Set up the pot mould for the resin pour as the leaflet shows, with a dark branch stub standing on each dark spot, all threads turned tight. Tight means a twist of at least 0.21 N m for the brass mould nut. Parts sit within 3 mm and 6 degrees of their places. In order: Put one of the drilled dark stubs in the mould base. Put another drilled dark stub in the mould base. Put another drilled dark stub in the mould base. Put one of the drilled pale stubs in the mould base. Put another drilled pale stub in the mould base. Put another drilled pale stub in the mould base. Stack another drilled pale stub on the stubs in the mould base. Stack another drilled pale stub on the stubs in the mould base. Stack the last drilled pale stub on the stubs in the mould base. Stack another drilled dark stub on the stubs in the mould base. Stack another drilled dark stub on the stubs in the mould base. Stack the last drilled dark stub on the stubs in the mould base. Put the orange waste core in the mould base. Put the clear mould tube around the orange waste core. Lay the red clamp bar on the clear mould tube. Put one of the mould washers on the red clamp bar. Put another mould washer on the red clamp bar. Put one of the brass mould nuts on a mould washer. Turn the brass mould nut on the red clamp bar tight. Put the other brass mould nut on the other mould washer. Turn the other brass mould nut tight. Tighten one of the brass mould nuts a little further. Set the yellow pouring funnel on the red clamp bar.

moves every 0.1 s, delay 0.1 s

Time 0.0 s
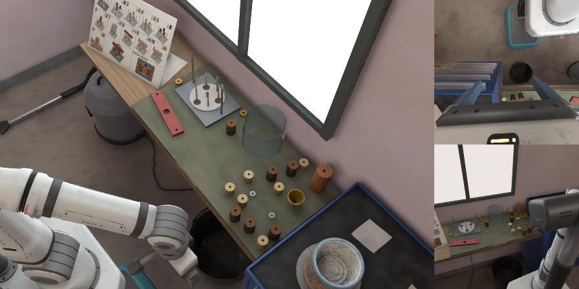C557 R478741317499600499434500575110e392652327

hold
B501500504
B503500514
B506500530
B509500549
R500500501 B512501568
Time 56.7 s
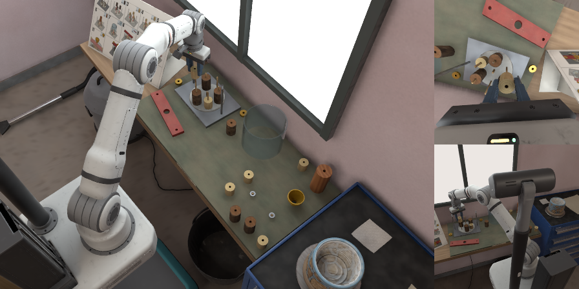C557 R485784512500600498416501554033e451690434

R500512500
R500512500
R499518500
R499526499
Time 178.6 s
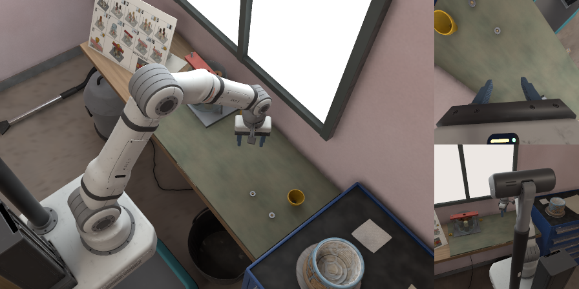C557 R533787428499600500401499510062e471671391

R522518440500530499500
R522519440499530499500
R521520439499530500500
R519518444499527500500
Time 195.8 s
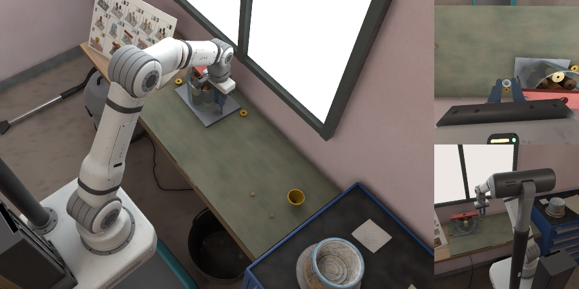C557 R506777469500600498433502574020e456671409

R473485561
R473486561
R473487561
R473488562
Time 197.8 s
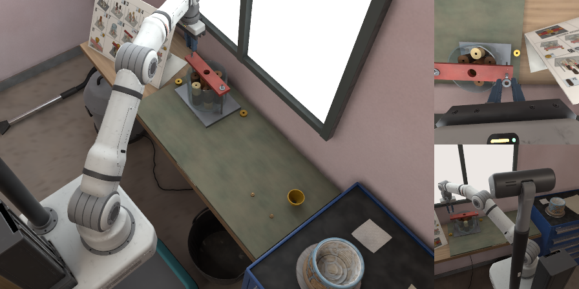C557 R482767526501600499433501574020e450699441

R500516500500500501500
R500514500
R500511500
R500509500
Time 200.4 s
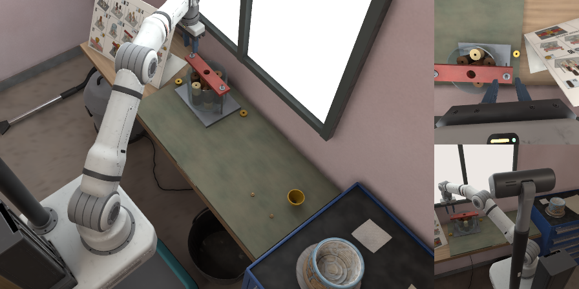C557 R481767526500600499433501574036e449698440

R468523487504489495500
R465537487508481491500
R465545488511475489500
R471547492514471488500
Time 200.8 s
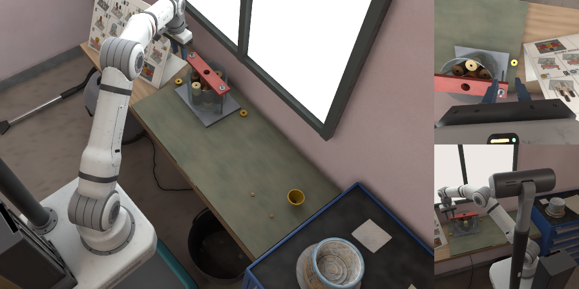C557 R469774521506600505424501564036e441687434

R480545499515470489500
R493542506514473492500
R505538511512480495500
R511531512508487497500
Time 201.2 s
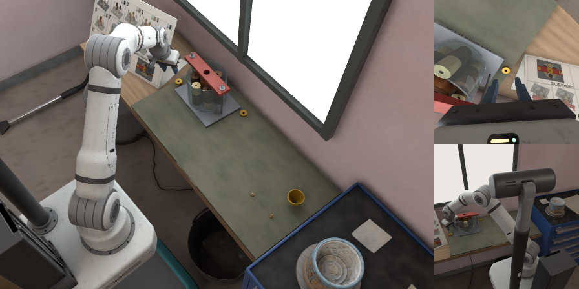C557 R460792520514595528405505530036e436682431

R511521510505493499500
R506511507
hold
hold
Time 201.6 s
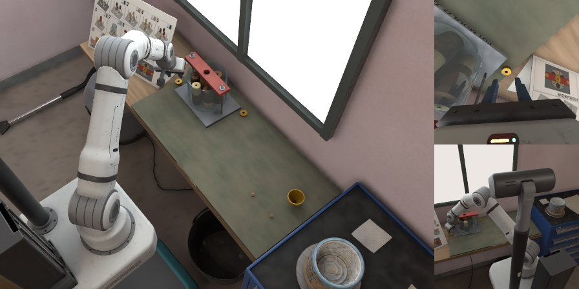C557 R464802524512592537402505518036e440687435

hold
hold
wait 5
R502510504
R503520508500500499500
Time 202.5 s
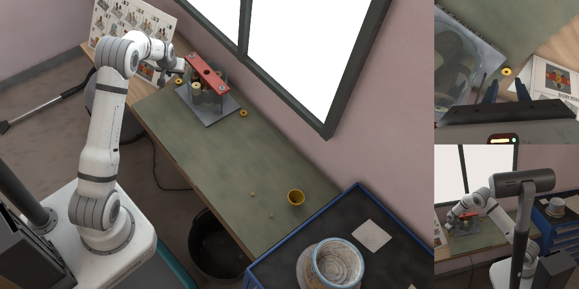C557 R464802524512592537402505518036e440687435

R504529512
R503529513
R503525510
R502518507
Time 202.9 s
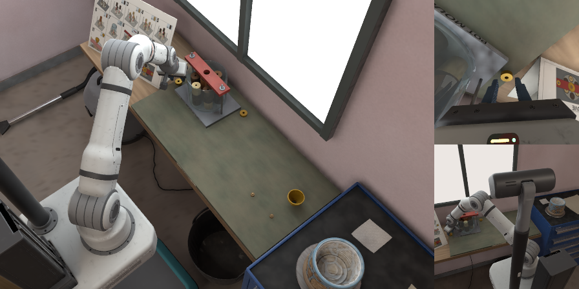C557 R466813529512592537402506518036e441695441

R501510504
R500505502
hold
R500500500
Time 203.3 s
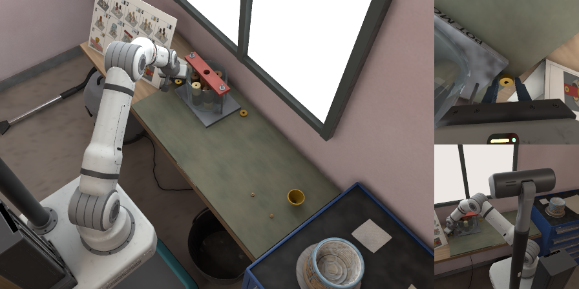C557 R466817531512592537402506518036e442700443

hold
hold
R500500500500500500495
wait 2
R500500500500500500495
hold
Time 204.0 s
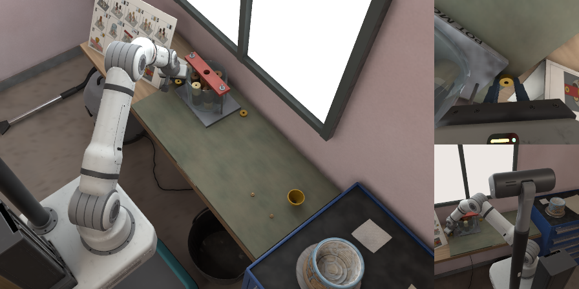C557 R466817531512592537402506518031e442700444

R500500500500500500495
hold
hold
R500497499
R500493497500500500505
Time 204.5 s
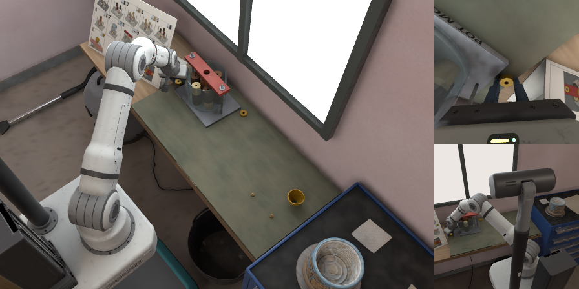C557 R466817531512592537402506518029e442700444

R499486495
R497480492
R496475490
R496472489
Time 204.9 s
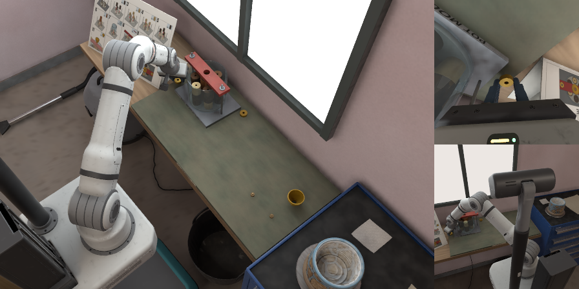C557 R466813529512592537402506518029e441696441

R497470489
R498467492
R499464494500498500500
R499459494500494500500
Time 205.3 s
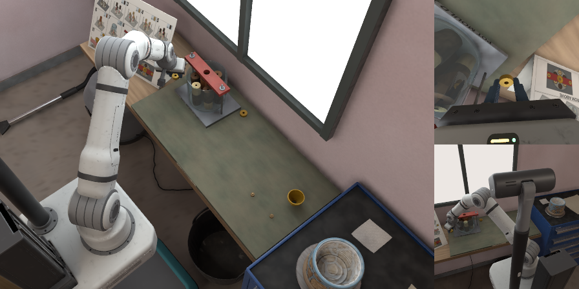C557 R464803525512592537402506518029e439687435

R500453493500489501500
R501444493499484501500
R504440496499476501500
R509441501500468501500
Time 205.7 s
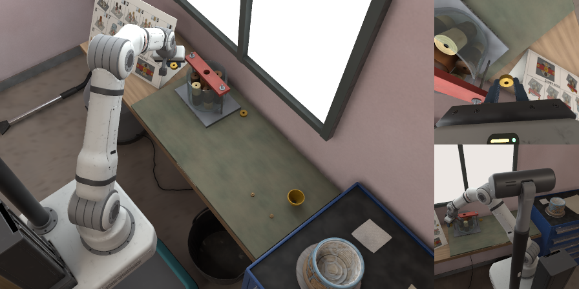C557 R464783522507592538400505505029e439678425

R516450506500461502500
R522461510500458502500
R526474511499457502500
R528485510499457501500
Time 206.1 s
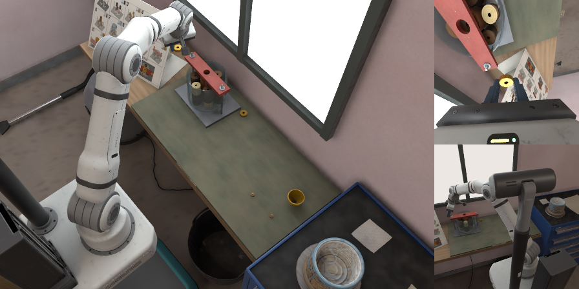C557 R470762524486592535410502457029e445677422

R525495508499460501500
R518504505500466501500
R509509503500475501500
R501512501500485500500
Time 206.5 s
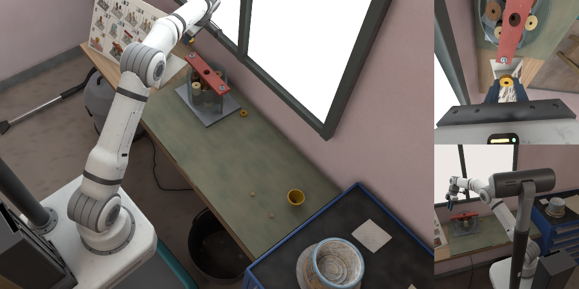C557 R480759527468592521445500416029e457692433

R498510500499493500500
hold
hold
hold
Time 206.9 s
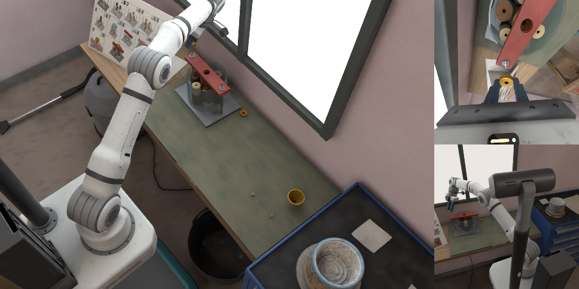C557 R480763527465592515458499409029e459698436

hold
hold
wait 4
R500507499501500500500
R500514499
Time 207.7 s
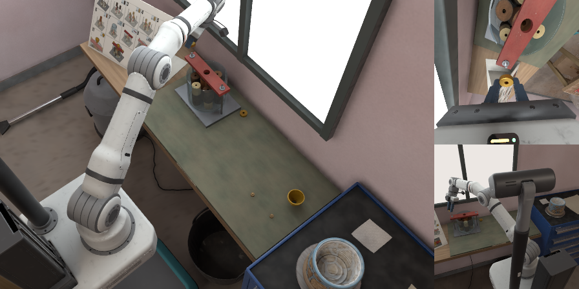C557 R480763527465592516457499410029e459698436

R500520499
R500519500
R500516499
R500510500
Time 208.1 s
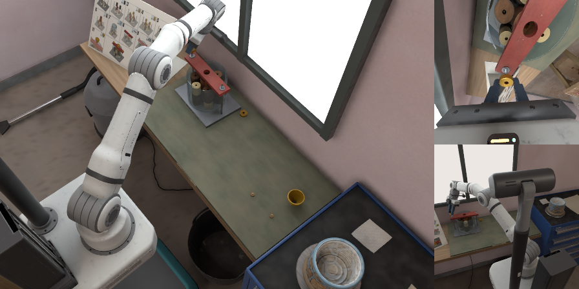C557 R480770527465592516457500410029e459699436

R500509499
R500509500
R500510500
R499510500
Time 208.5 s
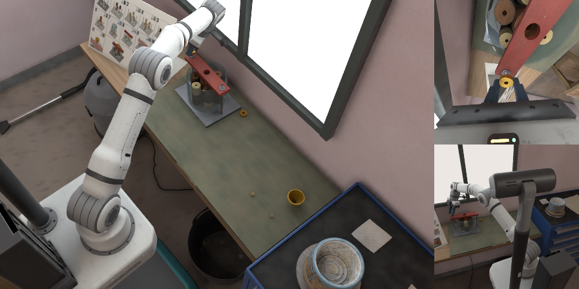C557 R480772527465592517457500410030e459699437

R499506500
hold
hold
R500500500
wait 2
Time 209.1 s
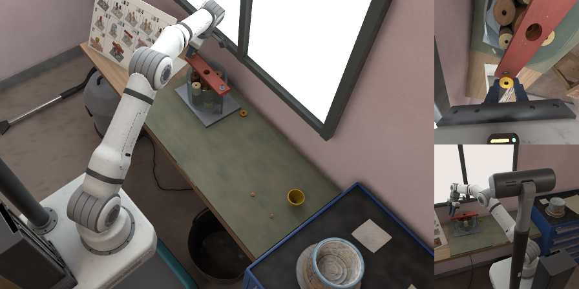C557 R480774527465592517457500410029e459700437

hold
R500500500500500500510
R500500500500500500508
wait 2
R501500499500495498500
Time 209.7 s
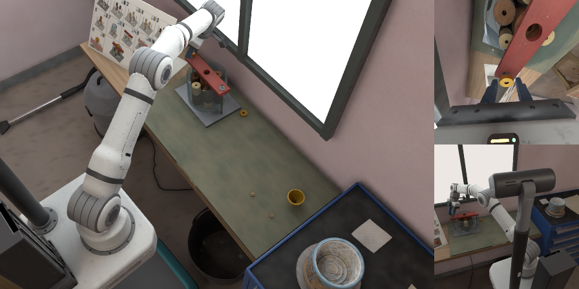C557 R480774527465592516457500410039e459700437

R503501498498483493500
R503502498497470488500
R502502499497459486500
R501501499499453485500
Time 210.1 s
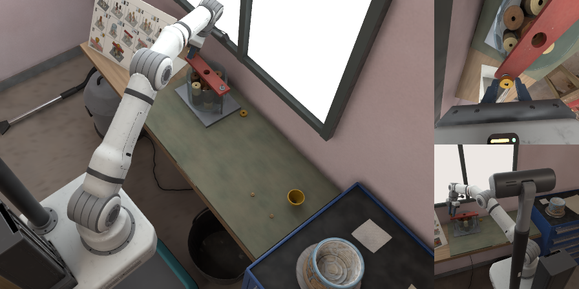C557 R481775527470595507477500403037e459704440

R501501499502451485500
R501501499504453486500
R500501499506459487500
R501500500506468489500
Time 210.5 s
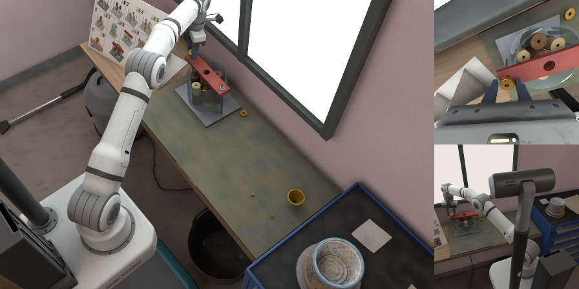C557 R481776526489599495541500409037e453707444

R500499500504482494500
R500500500502494498500
hold
hold
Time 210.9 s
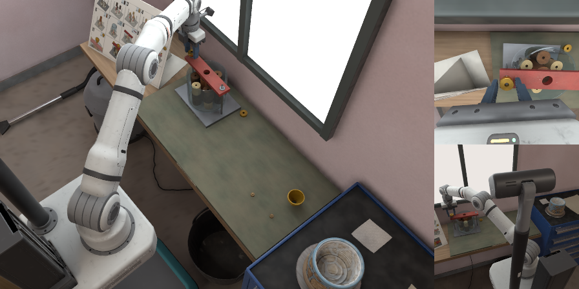C557 R482776527500600499566499425037e450700441

hold
hold
R500499500500501500483
R500499500500504500500
R500500500500517500500
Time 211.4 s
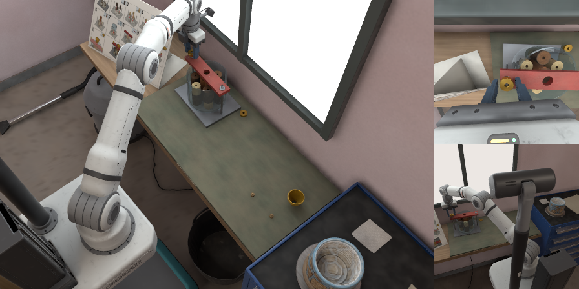C557 R482776526500600499566500425037e450700441

R500500500500534500500
R500500500500550500500
R500500500500559500500
R500500500500563500500
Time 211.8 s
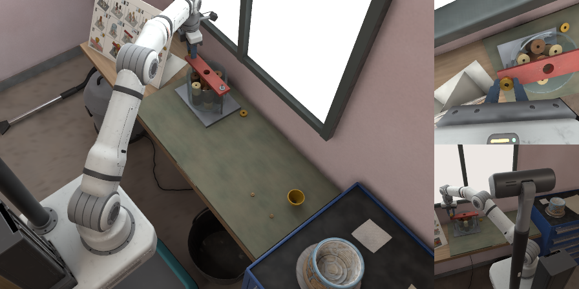C557 R482776526500600499540499408028e450700441

R500500500500564500500
R500500500500564500500
R500500500500564500500
R500500500500564500500
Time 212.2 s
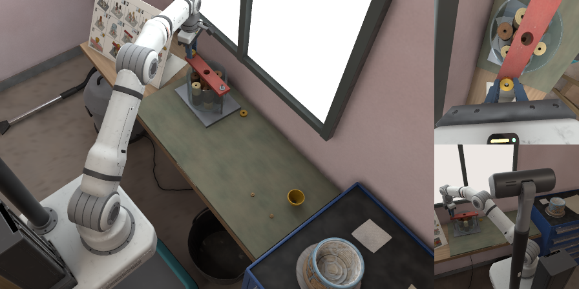C557 R482776526501600499446500416028e450700441

R500500500500565500500
R500500500500565500500
R500500500500565500500
R500500500500564500500
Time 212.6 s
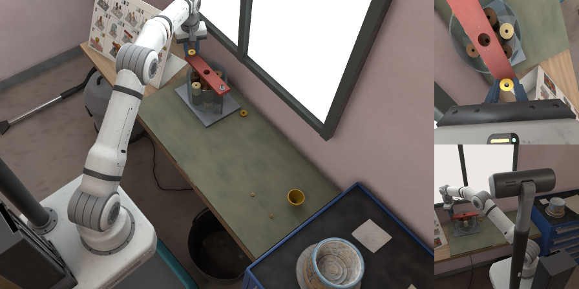C557 R482776526501600499401501488028e450700441

R500500500500564500500
R500500500500564500500
R500500500500565500500
R500500500500565500500
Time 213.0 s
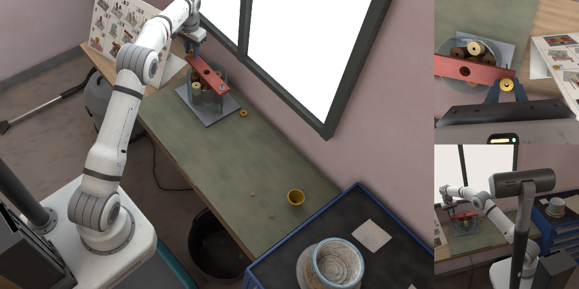C557 R482776526501600499428501569028e450700441

R500500500500564500500
R500500500500564500500
R500500500500564500500
R500500500500565500500
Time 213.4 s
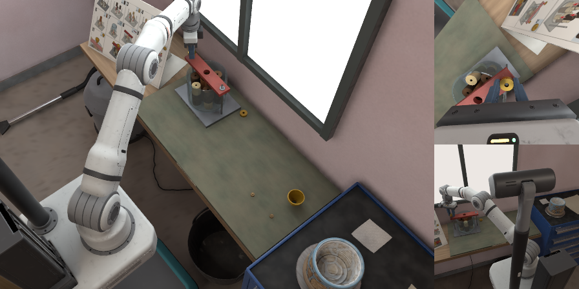C557 R482776526500600499508501600028e450701442

R500500500500565500500
R500500500500565500500
R500500500500561500500
R500500500500545500500
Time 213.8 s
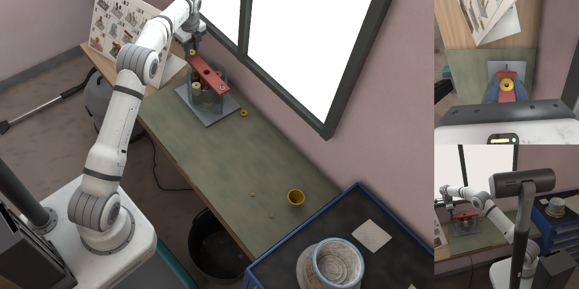C557 R482776526500600499583501556028e450701442

R500500500500528500500
R500500500500518500500
R500500500500515500500
R500500500500514500500
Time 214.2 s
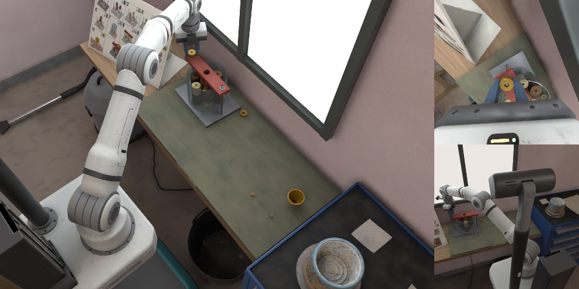C557 R482776526500600499599500512028e450700441

R500500500500514500500
R500500500500509500500
hold
hold
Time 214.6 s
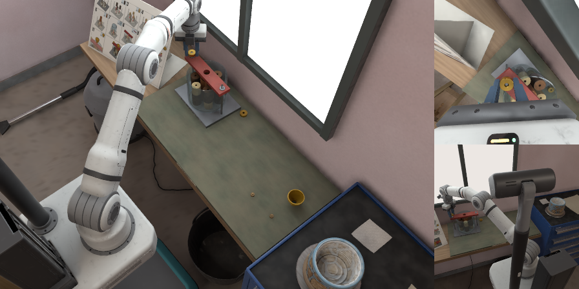C557 R482776526500600499600500495028e450700441

R500500500500500500510
R500500500500497500509
R500500500500483500500
R500500500500466500500
R500500500500450500500
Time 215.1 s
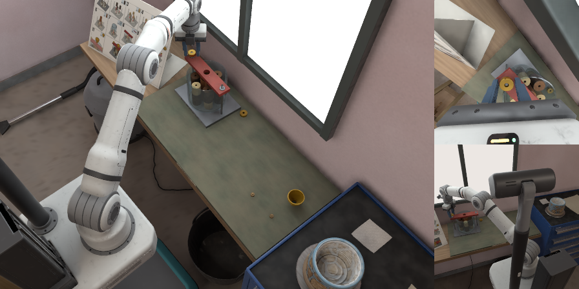C557 R482776527500600499600500502037e450701441

R500500500500441500500
R500500500500437500500
R500500499500436500500
R500499499500436500500
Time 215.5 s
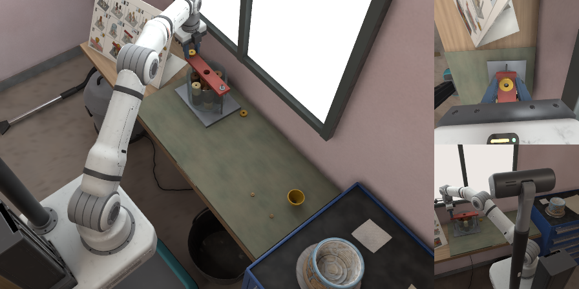C557 R482776527500600499571501570037e450701442

R500499500500435500500
R500500500500435500500
R499500500500436500500
R499500500500436500500
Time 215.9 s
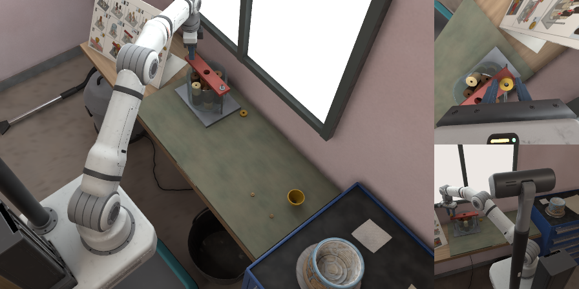C557 R482776527501600499490501600037e450701442

R500499500500436500500
R500500500499436500500
R500500499500436500500
R500500499500435500500
